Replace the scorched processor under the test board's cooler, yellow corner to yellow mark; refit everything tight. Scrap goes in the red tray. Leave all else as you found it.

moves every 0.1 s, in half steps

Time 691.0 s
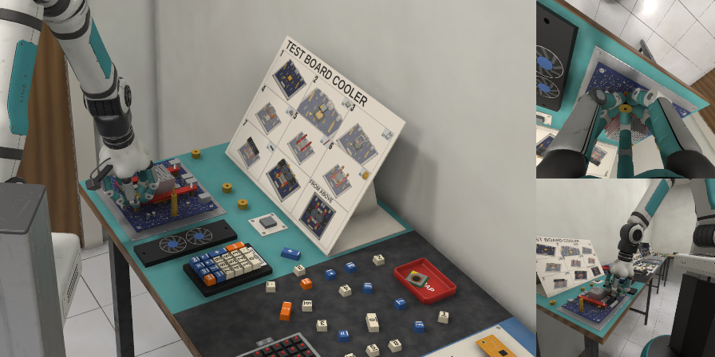C534 R444759617514598515495485599015t500486645i514496645m510513646r490513648l484496646e420614550

R502498500516606517500
R502498500516606517500t500510495i487506492m488487489r512482486
R502498500517608515500
R502498500517608515500
R502498500518606517500
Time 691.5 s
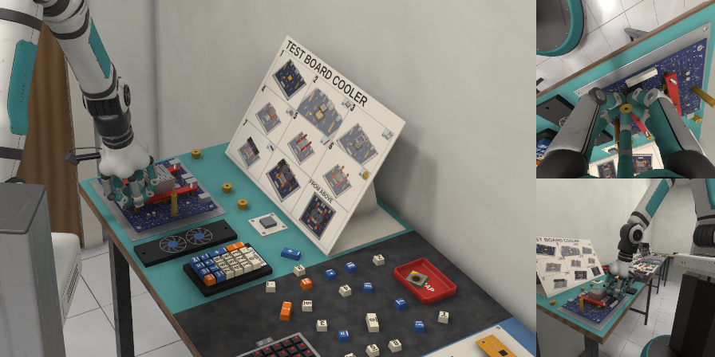C534 R444759617514598515581480555015t500486645i514496645m510513647r490513647l485496646e420614551

R504498499518606517500
R504498499516606517500m487486488r512483487l518502490
R502498500516606517500
R502498498517606515500
R502498498517606515500i484505490l517503490
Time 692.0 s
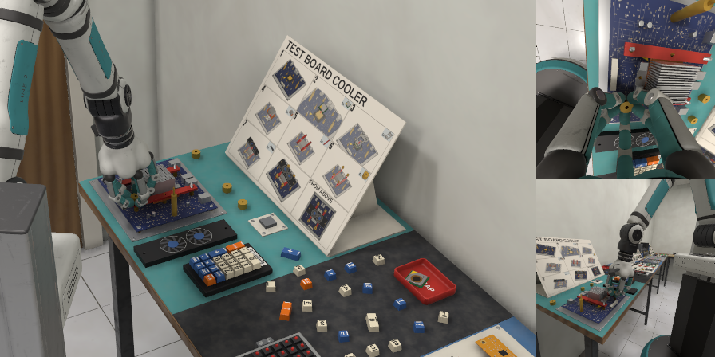C534 R444759617514598515592493461015t500485646i516497646m510513647r490512646l486495645e420614550

R502498500516606517500
R502498500516606517500m487486488r513486489l515505491
R502498500515602515500
R502498500513586512500i482504489m488487489r514488489l514507491
R502498500510566508500
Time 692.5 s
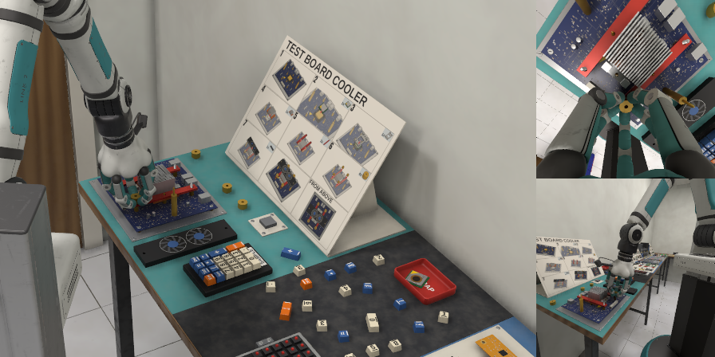C534 R444759617513598515529511405015t500484646i516496646m509513646r490511646l486494645e420614551

R502498500507536505500
R502498498504512501500
hold
Rt500512493r513488491l514506492
R502498500500500500500t500509495i486503492m491490493r510491494l511505494
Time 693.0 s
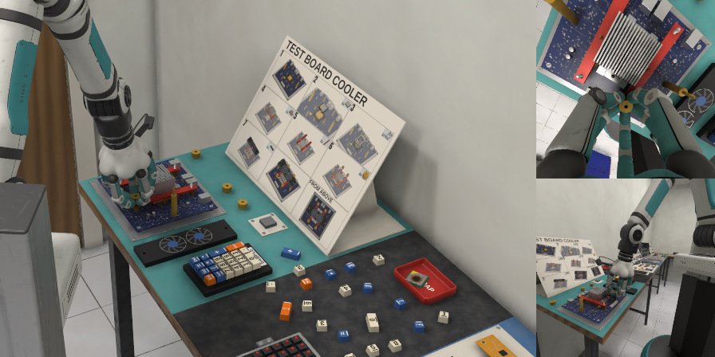C534 R444759617514598516518513403015t500484647i516495647m509512646r491511645l486495645e420614550

R502496500t500503498i495501498m497497498r504497498l504502498
Rt500499500i501500500m500501500r500500499l500500499
R502494498l500500499
R502492498502496498500t500499500m500500499r500500499l500500499
R502490498497476496500t500499500i501500500m500500499l499500500
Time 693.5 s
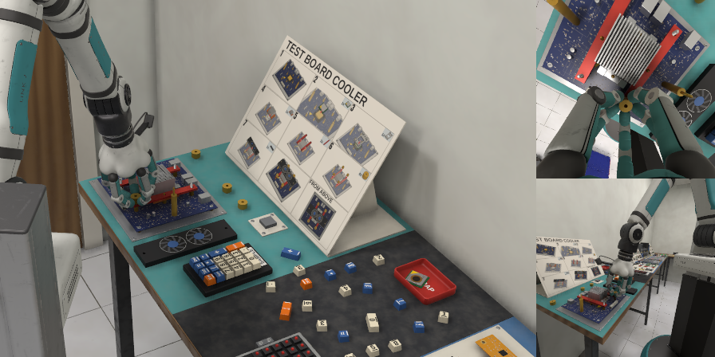C534 R445758617514598516521513403019t500482647i517495647m510514646r489513646l484494646e420614550

R502490498493450493500t500497500i503499500m502502500r499502500l498499500
R502494498489424488500l497499500
R500498498487406484500
R500500498486396482500l499500500
R502498498486394482500r500501500
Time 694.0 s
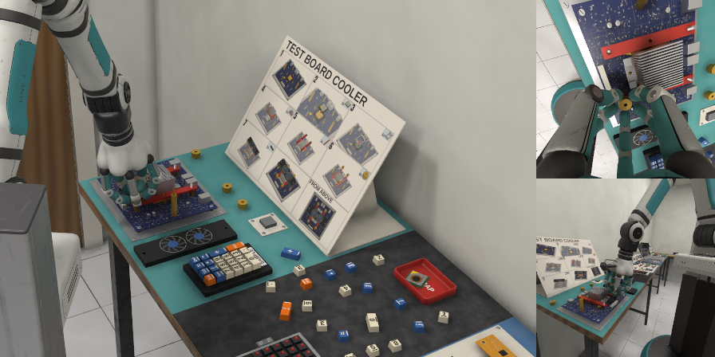C534 R445757617514598516584497446024t500479647i520494647m512516646r488515646l481493646e419613549

R502498498485394485500t500499500i500499500r500502501l499500501
R502498498485394485500m500501501
R502500500484394483500l499500501
R500500498486394482500m500501500
R500498498486394482500
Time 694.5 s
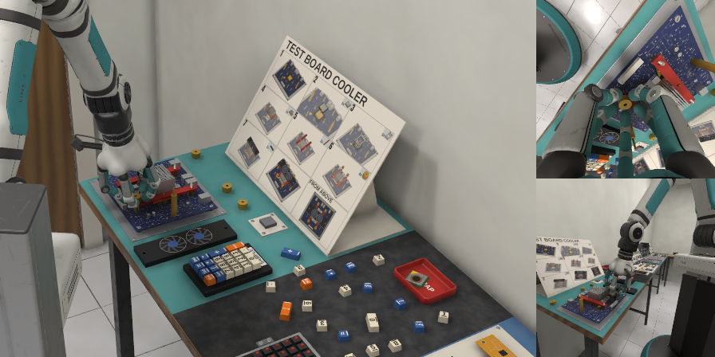C534 R445757617514598516589481540026t500478647i520494647m512517647r488517647l480493647e420613549

R502498498484394483500
R502498498484394483500
R500498498485394485500
R500498498485394485500
R502498500486394482500
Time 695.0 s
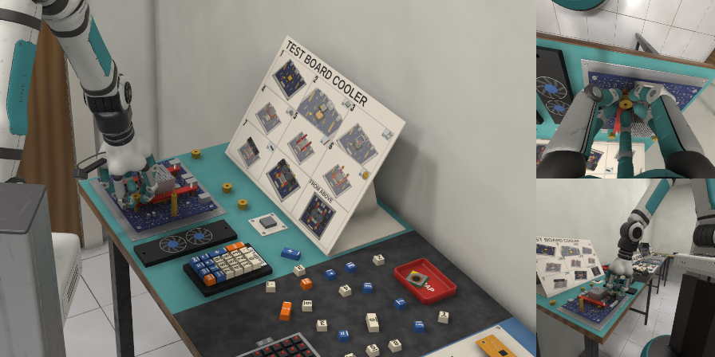C534 R445757617513598516523482596026t500478647i520494647m512517646r488517647l480493647e420613549

R502500500486394482500
R500498498484394483500
R500498498484394483500
R500498498486394482500
R502500498486394482500
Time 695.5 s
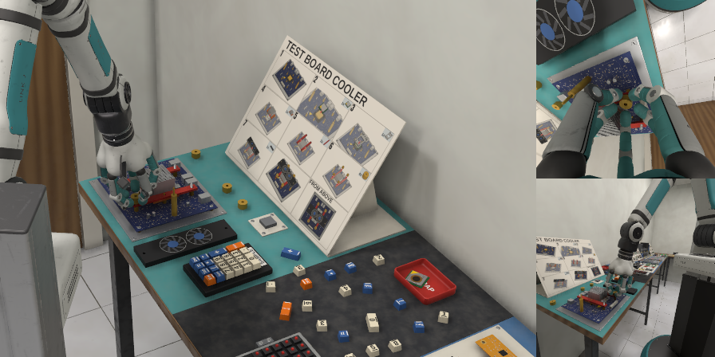C534 R445757617514598516424500565026t500478647i520494647m512517646r488517647l480493647e420613549

R502498498484394483500
R502498498484394483500
R500498498484394483500
R500498498487394484500
R500498498487394484500
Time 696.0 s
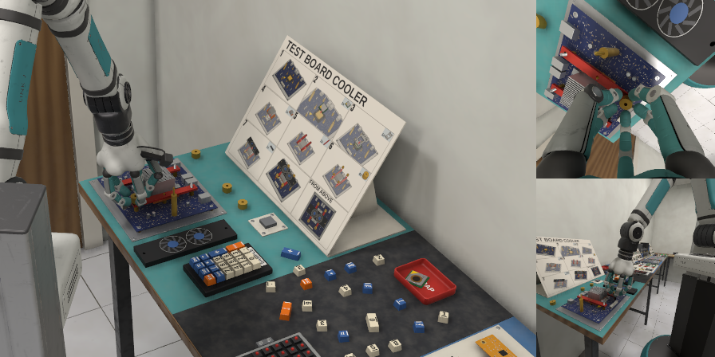C534 R445757617513598516405517473026t500478647i520494647m512517646r488517647l480493647e420613549

R502498498486396482500
R502500498486398482500
R502502500487414486500
R502504498490436490500
R500502498495464495500
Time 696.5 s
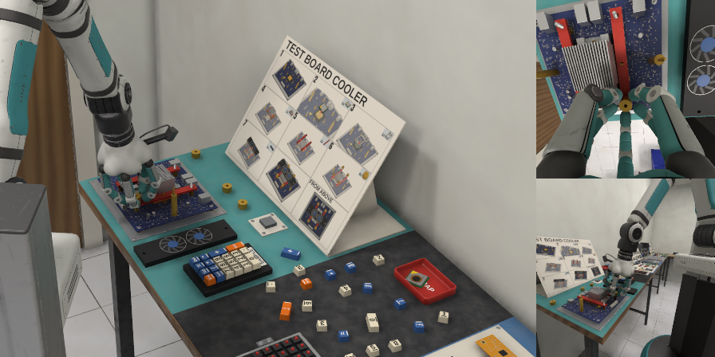C534 R445757617514598515450520416026t500478647i520494647m512517646r488517647l480493647e420614550

R500500498500486498500
hold
R502498498
Rt500502500i498501500m499499501r501498500l502501500
R502502498t500506500i494502500m498496501r503496500l505502500
R500506498500502500500m497496500r503495500l505502500
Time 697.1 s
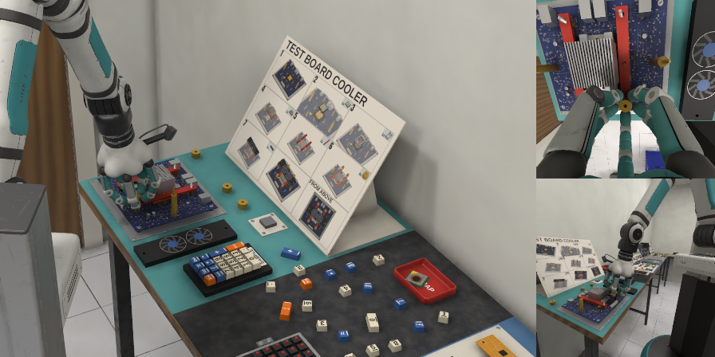C534 R445758617514598516455521413021t500482647i517495647m511516647r489515647l482494647e420614550

Rt500506499i494502499m496495499r504495499l506502499
Rt500501499i498500499m496495499r501499499l504501499
Rt500505498i493502497m496495497r504495497l505502497
R502500498500506502500t500510495i487504492m493490493r508489493l512504493
R502500498503524504500t500514492i481507488m489485488r512484489l518506489
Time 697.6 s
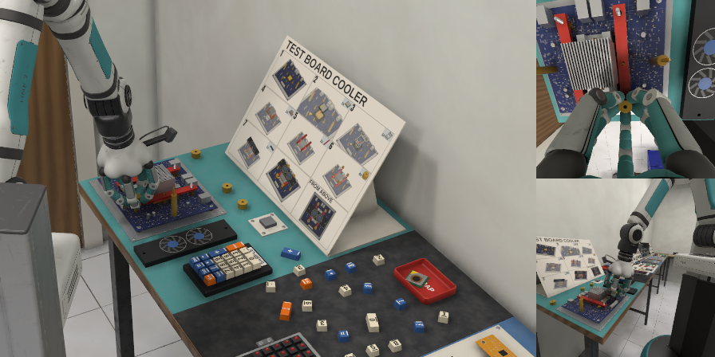C534 R445759617514598516451520415016t500484647i515495647m510513647r490513647l485495647e420614550

R502498498507546507500t500514492i481507488r512484489l518506489
R500498498511574512500l518505489
R500498498513594516500
R500498498515604515500m488487490
R500498500515606515500i483507489r511484488
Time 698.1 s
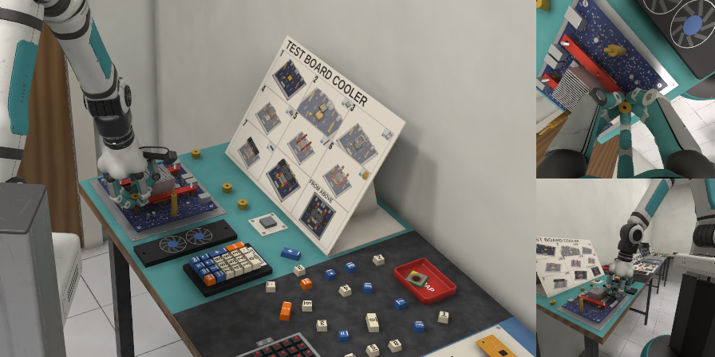C534 R445759617514598515405518476015t500484647i514495646m510512646r491513647l484495647e420614550

R500498500516606517500
R502498500516606517500m488488490l519504488
R502498500518606517500
R500498500518606517500i484506491l520504488
R500498500516606517500
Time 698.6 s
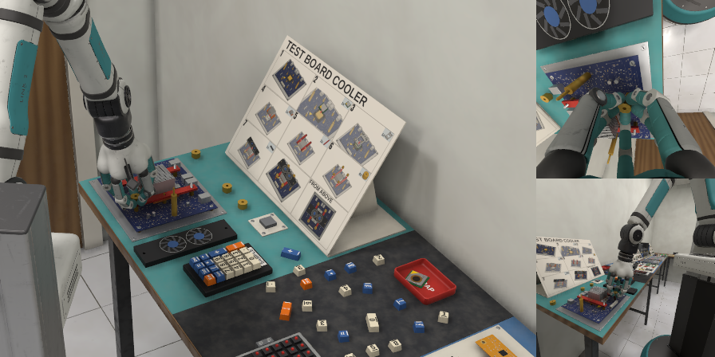C534 R445759616514598515426500567015t500485646i513496645m509512646r490513647l484496647e420614551

R502498500516606517500
R502498500518606517500
R502498500518608517500t500511494i485506491m488487490r513483487l521503487
R502498500516608517500
R502498500516606517500
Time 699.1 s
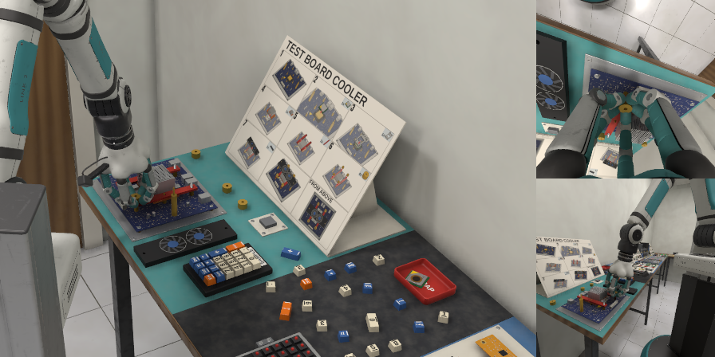C534 R444759617514598515516483597015t500486645i513496646m510513647r490514647l484496647e420614551

R502498500517606515500m487487489r512482487l520501488
R502498500517606515500
R504498499518606517500
R504498499518606517500m486487489r513481486
R504498499516606517500
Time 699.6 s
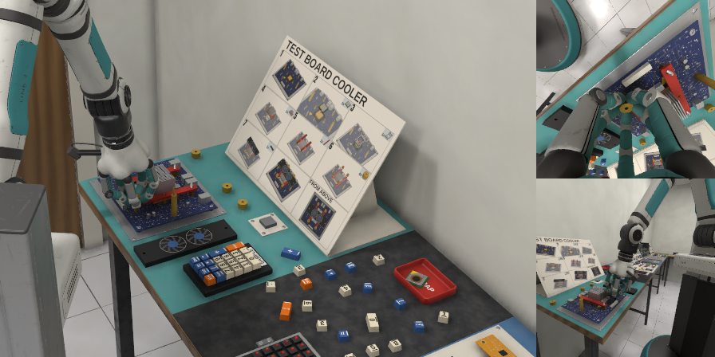C534 R444759617514598515590481538015t500486645i514495646m511513647r491514647l485497646e420614551

R502498500516606517500i484507491m484487488r511481486l519500489
R502498500517608515500
R502498500517608515500t500510495i484510490m481490488l519499490
R502498500516606517500i485512489r507480487l519498490
R504498499516606517500i486514489m482488487r505479487
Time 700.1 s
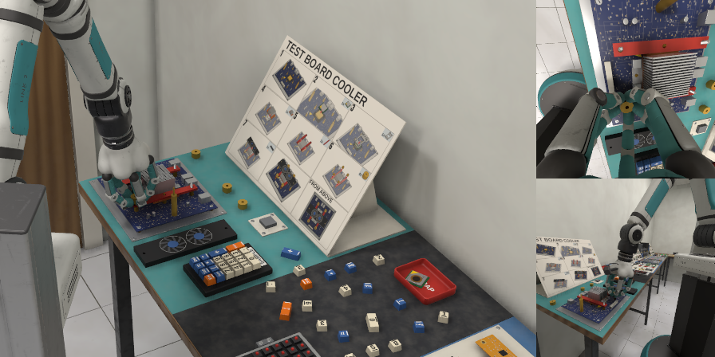C534 R444759617513598515583497445015t500485646i513491647m511512647r496515646l486496645e420614551

R504498499516608517500
R502498498515606515500i487517489m483489488r502478488l519498490
R500498498513588514500t500512493m483491489r500477488l521494489
R502498498510566510500t500513493i487518489m484490490r499478490l521492490
R502498498505538505500i487519489m483490489r498476489l520496489
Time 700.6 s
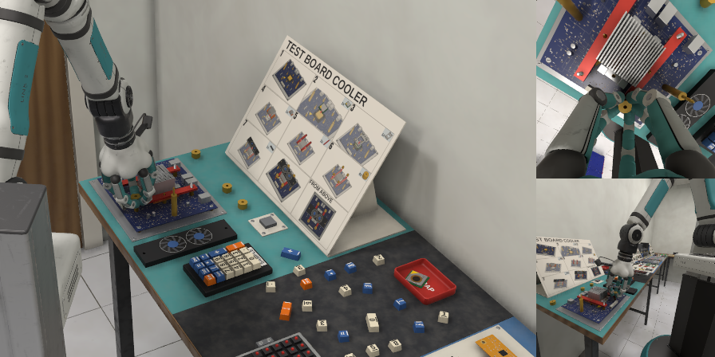C534 R445759617513598516521513403014t500484647i515496647m510511646r497514645l484496646e420614551

R500498498502516502500i486514490m484492491r497477490l521496489
Ri486507490m486492491r497479490
Ri489495495m490492492r497480491l521498488
Rt500512494i492496497m493494495r501487494l515501492
Rt500504498i497499499m497498499r500495498l505500498
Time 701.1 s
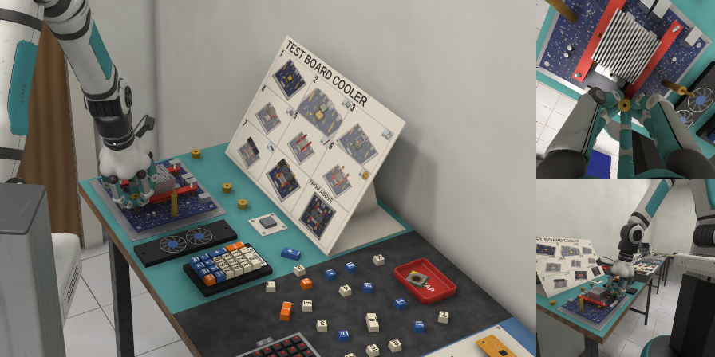C534 R445759616513598515518513402013t500482648i514506645m506512645r493511645l485495646e420614550

Rt500500499i500501500m500501500r503502500l499500500
Rt500499500r502502500
Ri500500499m500500499l499499500
Rt500499500i501499499m500500499r501501499
Rt500497500i503498500m500502500r500502499l497498500
Rt500496500i508494501m502504500r496504500l495497500
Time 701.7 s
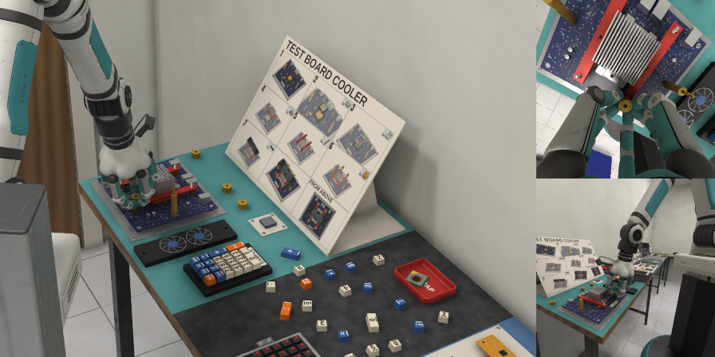C534 R445759617514598516517513402020t500480648i516506644m508515645r494515645l482495646e420614550

R500496500t500498499i508494501m504505500r494504500
R500482498500498500500i504490502m504503501r493503501l498499500
R502464500500496500500m502501501r496501501
R508446511498482498500i499494501m501500501
R513436524493464495500r500499501
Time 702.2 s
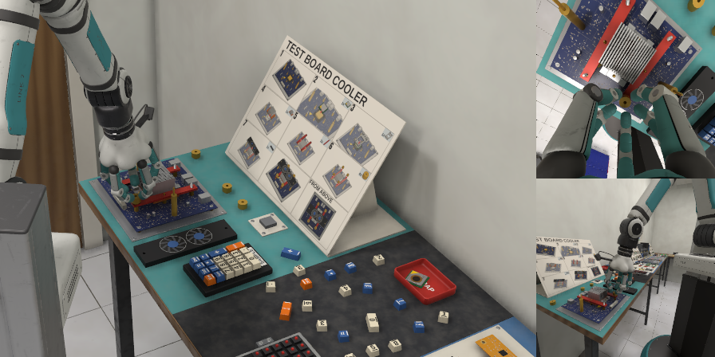C534 R445752618513598516523513404029t500478647i522495646m512518646r487519646l478493646e419612546

R521446541489442494500i499498500m501499500
R526464556486426493500
R529480563484416493500
R532486565485412495500
R534492566487408495500
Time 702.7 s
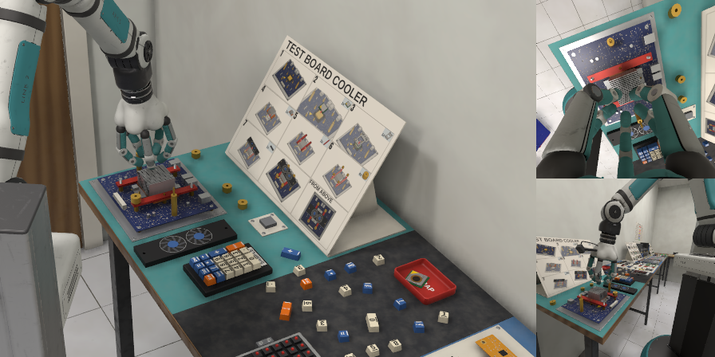C534 R451743631511599512573500432028t500478647i521493646m513518647r487518647l479493646e422615551

R534496566487406495500
R533500569487404497500
R533504569489402498500
R533508569489402498500
R535512568491402498500
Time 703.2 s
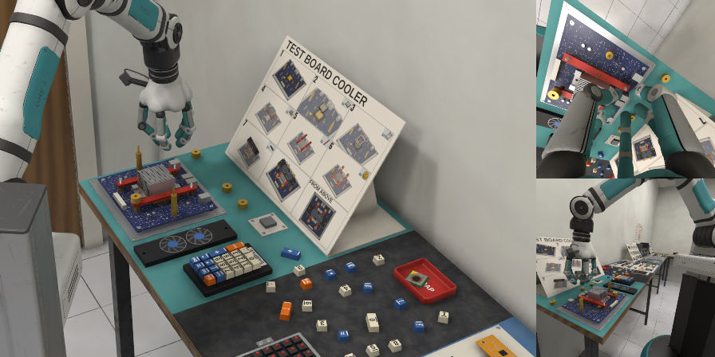C534 R460744651505600506597494522028t500478647i521493646m513518647r487518647l479493646e428628566

R535518570492404500500
R533524571492402502500
R533532571492400502500
R529542563494412501500
R522550548498432502500
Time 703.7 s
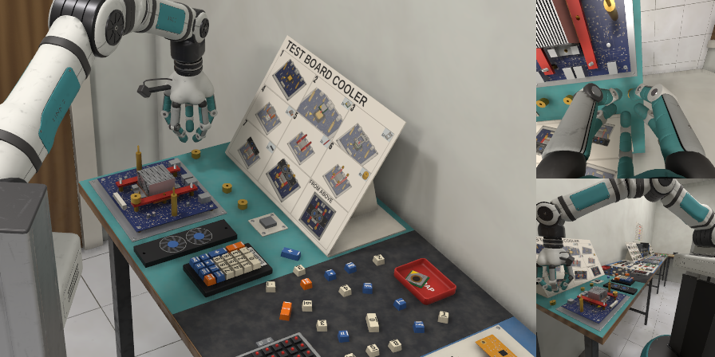C534 R468750668501600501551499586028t500478647i521493646m513518647r487518647l479493646e435651581

R514546528500458502500
R506534511500482500500
R502518502
R500506498502500500500
hold
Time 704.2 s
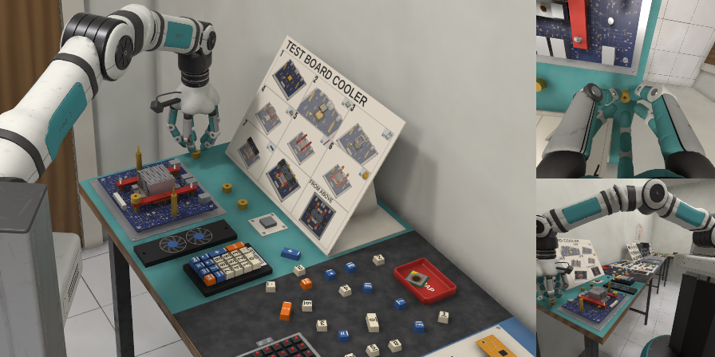C534 R471760674500600500527500596028t500478647i521493646m513518647r487518647l479493646e437661584

hold
hold
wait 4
R500506498
R502514498
R502522498
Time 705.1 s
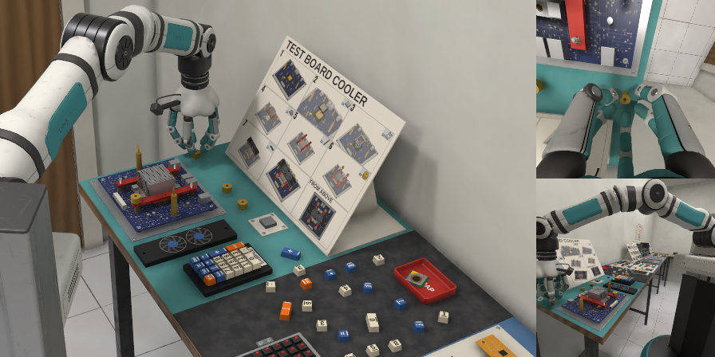C534 R471761674500600500527500596028t500478647i521493646m513518647r487518647l479493646e437662585

R500524498
R500520498
R500512498
hold
hold
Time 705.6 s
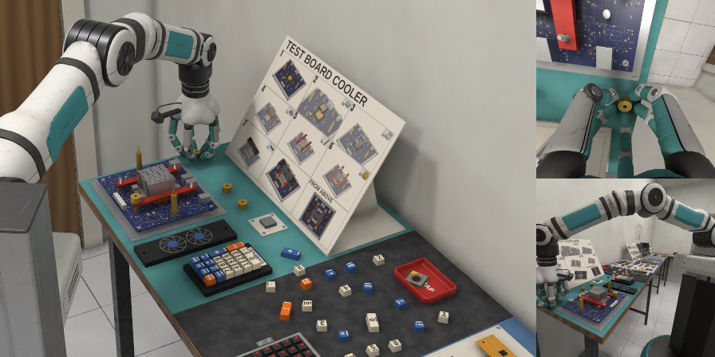C534 R471766674500600500527500596028t500478647i521493646m513518647r487518647l479493646e438665585

R500498498
hold
Rt500502500i499500500m499499500r501498500l501501500
Rt500505500i496501500m497496500r503495500l504502500
Rt500505500
Rt500505500i496502500m497496500r504495500l505502500
Rt500506500i495502500m497496500r504495500l505501500
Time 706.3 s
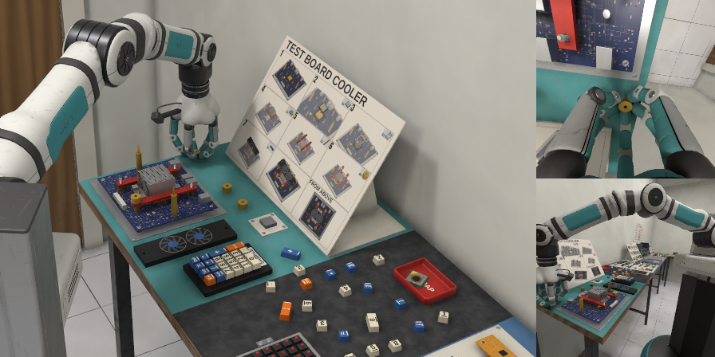C534 R471766674500600500527500596018t500483647i517495647m510514647r490514648l483495647e437665585

Rt500500499m497496500r501499499l505501500
Rt500500499i499500500m500499500l503501500
Rt500507496i493502496m495493495r506491494l507502496
Rt500513494i487504492m491488491r510486491l513505492
Rt500516492i482506489m488484488r513482488l518506488
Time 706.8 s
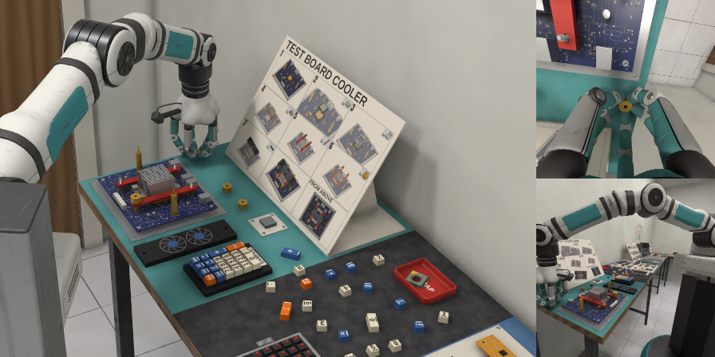C534 R471767674500600500527500596016t500484647i516495647m509512647r491512647l485495647e437665585

Rl517506489
hold
Rr512484488
Ri482504489
hold
R500496498
R500488498500498500500
R499476496500494500500
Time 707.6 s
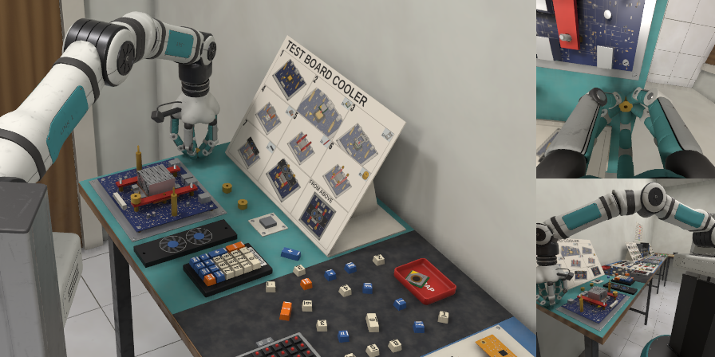C534 R471765674500600500526500597015t500484647i515495646m509512647r491512647l486495646e437664585

R496468489500474500500
R492462481500448500500
R490464473500422500500
R490468469500406500500
R487474468500400500500
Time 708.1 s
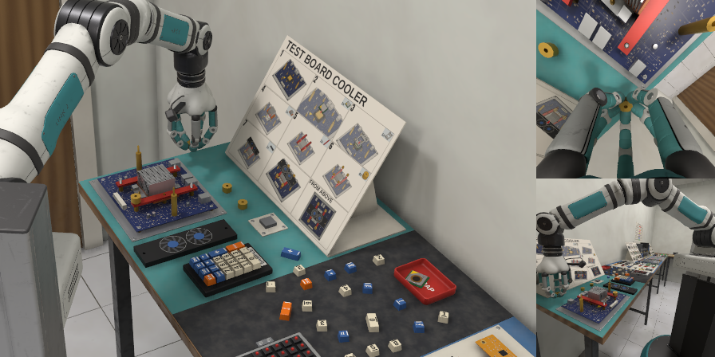C534 R469757668500600500465500594015t500484647i515495646m509512647r491512647l486495646e436653582

R487476466500398500500
R487480466500398500500m488485488r513485489l516506490
R487482466498398500500
R487484466498396500500
R487486466500396500500
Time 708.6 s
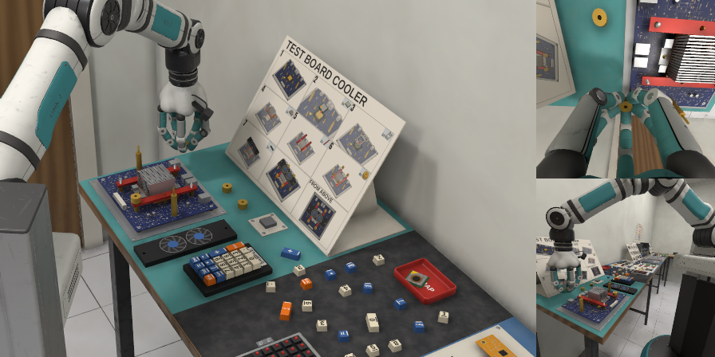C534 R465753660500600500403500526015t500484647i515495646m509512647r492513647l486495646e434642576

R489488468500398500500
R489490468500398500500
R487494468500400500500
R487496468500404500500
R490504473500420500500
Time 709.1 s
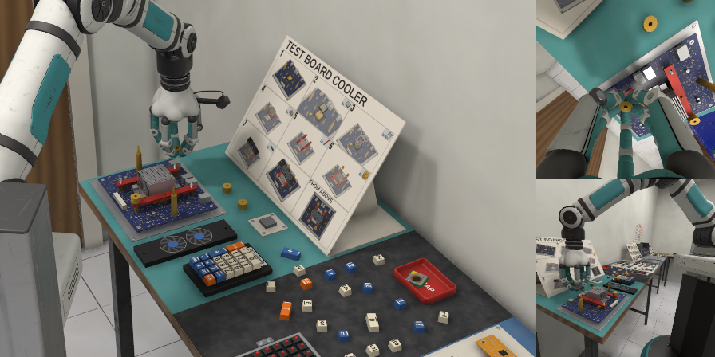C534 R462751652500600500420500441015t500484647i515495646m509512647r492513647l486495646e432635571

R494510481500440500500
R496514489500466500500
R499514494
R499510496t500512494i484503491m489487490r510486490l513506491
Rt500510495i487502492m491489492r508488492l511505493
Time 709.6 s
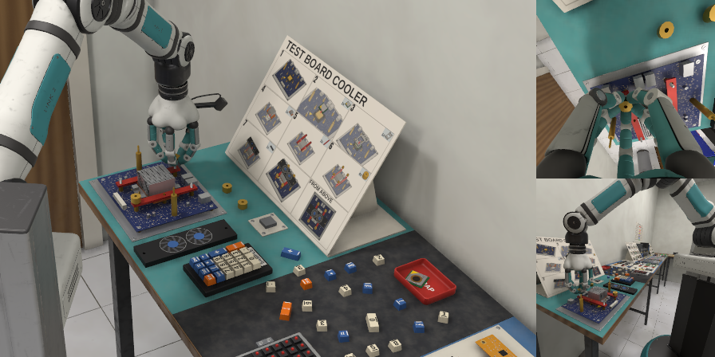C534 R462755650500600500434500425015t500484647i515495646m509512647r492513647l486495646e432634571

Ri487502493
hold
Rr509489493
R500502500
R500506500500498500500
R500508498
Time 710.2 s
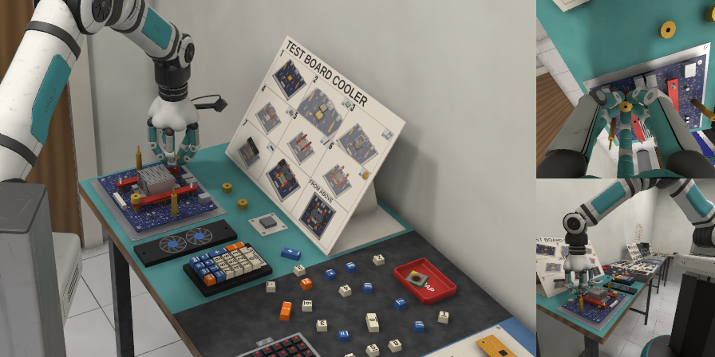C534 R462756650500600500434500425015t500484647i515495646m509512647r491513647l485495646e432635571

R500508498
R500508498
R500508498
hold
hold
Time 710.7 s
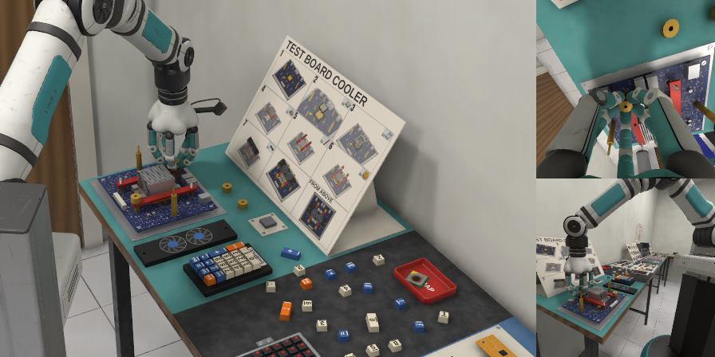C534 R461758650500600500434500425015t500484647i515495646m509512647r491513647l485495646e432636572

R502498500491500508500i486503492m490488491r509487491l512504492
R502498502483500516500
R505498503479500519500r509487492l512504493
R504498501479506517500t500511494m489488491r510487491l513504493
R502498500483526508500t500512494i484504491m488486489r512485489l515505492
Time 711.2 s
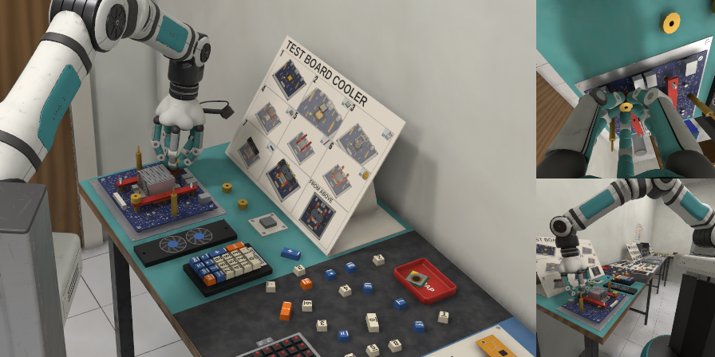C534 R462758650487598485433481429016t500485646i515496646m509513647r491513648l485496646e436645577

R500498500489550498500t500513493i482504489m487483487r513483487l517505490
R500498498490576490500
R500498498487594486500m487483487l516504491
R500498498485602485500
R500498498484602483500
